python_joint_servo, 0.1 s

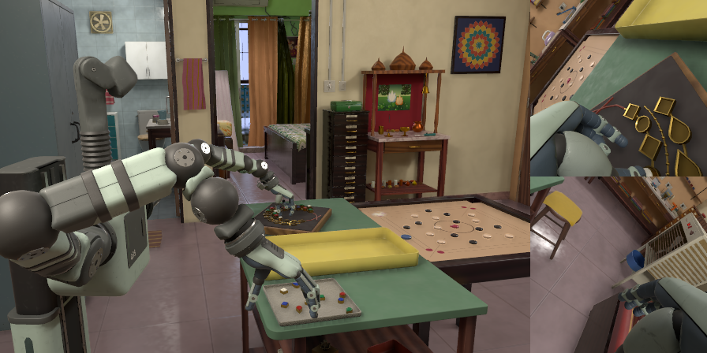R joints 163 60 41 105 70 -12 -51, 478 -364 234, 0 1 -100, 100 0 0, 81, tips 13 -10 103, 18 89 104, 3 90 105, -11 90 102. L joints 135 61 -14 51 -11 -42 -48, 484 651 62, 2 -7 -100, -100 -8 -1, 14, tips 12 -20 104, 13 -57 106, 5 -37 62, -9 -34 55. Torso joints 622. Base. Camera 487 -1018 595, -5 97 -23, 100 5 -1
right.servo_j([2.839, 1.055, 0.724, 1.825, 1.219, -0.216, -0.888])
right.gripper.move(0.081)
right.move_thumb(0.013, -0.010, 0.103)
right.move_index(0.018, 0.089, 0.104)
right.move_middle(0.003, 0.090, 0.105)
right.move_ring(-0.011, 0.090, 0.102)
left.servo_j([2.353, 1.056, -0.240, 0.895, -0.186, -0.733, -0.840])
left.gripper.move(0.014)
left.move_thumb(0.012, -0.020, 0.104)
left.move_index(0.013, -0.057, 0.106)
left.move_middle(0.005, -0.037, 0.062)
left.move_ring(-0.009, -0.034, 0.055)
torso.move(0.622)
base.move(0.000, 0.000, 0.000)

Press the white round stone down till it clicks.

right.servo_j([2.836, 1.048, 0.726, 1.821, 1.218, -0.219, -0.887])
left.servo_j([2.367, 1.059, -0.253, 0.924, -0.186, -0.714, -0.843])
left.gripper.move(0.012)
left.move_thumb(0.014, -0.023, 0.105)
left.move_index(0.012, -0.057, 0.105)
